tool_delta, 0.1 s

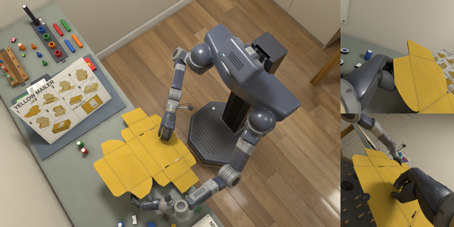R -98 1489 405, -32 70 -64, 3 -67 -74, 14, tips 15 31 125, 21 61 125, 4 60 125, -12 61 122, -28 63 109. L -234 1404 116, -60 34 73, 79 10 60, 27, tips 15 -26 125, 21 -68 125, 4 -68 125, -12 -68 121, -28 -70 109. Base. Camera 2372, -5 94 34, 100 5 0

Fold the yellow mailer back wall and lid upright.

R489512504500500500501t500499500i501500500m500500500r500500500l500500500 L500500501500500500499t500500499i500500500m500500500r500500500l500499500 B500500500
